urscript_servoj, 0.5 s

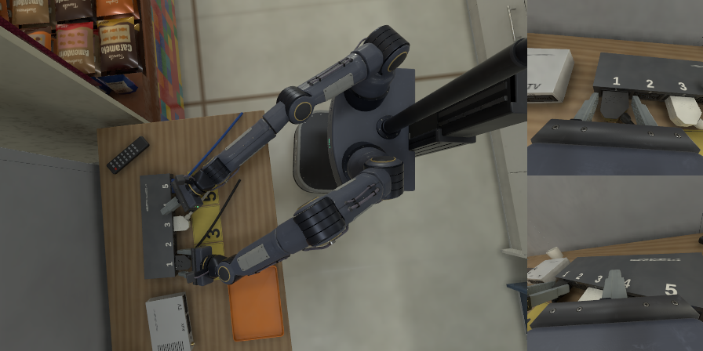R joints -34 99 24 10 121 -9 35, 736 334 56, 76 61 -24, 55 -79 -26, 0. L joints 10 45 -35 73 87 26 83, 677 503 34, 81 10 -58, 12 -99 0, 61. Torso joints 416. Camera 418 271 954, 0 -7 -100, -100 -4 0
servoj([-0.5930, 1.7312, 0.4152, 0.1801, 2.1052, -0.1593, 0.6093]) # right
rq_move(255) # right
servoj([0.1739, 0.7845, -0.6108, 1.2825, 1.5222, 0.4484, 1.4560]) # left
rq_move(114) # left
set_torso([0.416])

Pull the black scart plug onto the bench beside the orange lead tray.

servoj([-0.5877, 1.7791, 0.5105, 0.1382, 2.1576, -0.2302, 0.4643]) # right
rq_move(252) # right
servoj([0.1731, 0.7943, -0.6154, 1.2667, 1.5084, 0.4509, 1.4779]) # left
rq_move(177) # left
set_torso([0.414])
